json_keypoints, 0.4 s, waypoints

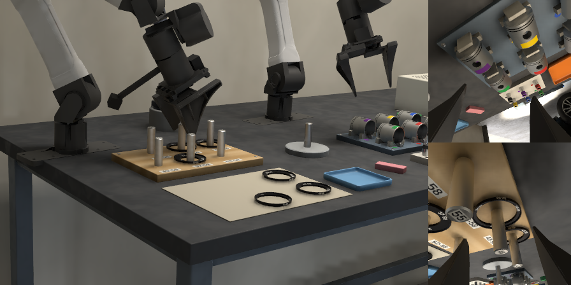R 209 -144 55, 13 48 -87, -96 27 0, 75. L 328 300 122, 47 -4 -88, 66 68 32, 75. Camera 1238 -1016 361, -71 66 -24, 67 74 5
{"right": {"points": [193.1, -201.6, 159.3, 254.6, -156.4, 55.3, 163.1, -130.9, 55.7]}, "left": {"points": [271.9, 304.6, 227.9, 359.2, 332.7, 137.1, 296.7, 267.8, 106.8]}}

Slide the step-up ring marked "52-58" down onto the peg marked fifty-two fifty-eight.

{"right": {"points": [193.0, -202.3, 132.8, 255.2, -156.8, 29.3, 163.9, -131.0, 29.3]}, "left": {"points": [271.9, 304.7, 228.0, 359.2, 332.7, 137.2, 296.8, 267.9, 106.8]}}
